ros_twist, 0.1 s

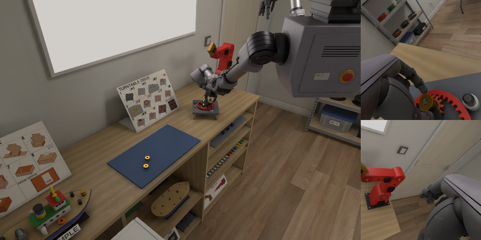R 622 38 644, 0 0 -100, 100 0 0, 96, tips 15 -12 123, 26 105 124, 5 106 125, -16 106 122, -40 102 103. L 585 318 102, 1 0 -100, -41 91 0, 18, tips 15 -24 124, 22 -69 126, 5 -44 68, -12 -42 60, -27 -39 54. Base. Camera -870 538 891, 84 -1 -54, -1 -100 0

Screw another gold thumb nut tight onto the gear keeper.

right_twist: {linear: {x: 0.000, y: 0.000, z: 0.000}, angular: {x: 0.00, y: 0.00, z: 0.00}}
right_gripper: {position: 0.096}
right_thumb: {thumb_x: 0.000, thumb_y: 0.000, thumb_z: 0.000}
right_index: {index_x: 0.000, index_y: 0.000, index_z: 0.000}
right_middle: {middle_x: 0.000, middle_y: 0.000, middle_z: 0.000}
right_ring: {ring_x: 0.000, ring_y: 0.000, ring_z: 0.000}
right_little: {little_x: 0.000, little_y: 0.000, little_z: 0.000}
left_twist: {linear: {x: -0.028, y: 0.026, z: 0.086}, angular: {x: 0.00, y: -0.01, z: 0.17}}
left_gripper: {position: 0.019}
left_thumb: {thumb_x: -0.006, thumb_y: 0.028, thumb_z: 0.010}
left_index: {index_x: 0.004, index_y: -0.032, index_z: 0.001}
left_middle: {middle_x: 0.000, middle_y: -0.005, middle_z: 0.019}
left_ring: {ring_x: 0.001, ring_y: 0.002, ring_z: 0.021}
left_little: {little_x: 0.000, little_y: 0.000, little_z: 0.000}
cmd_vel: {linear: {x: 0.000, y: 0.000}, angular: {z: 0.00}}
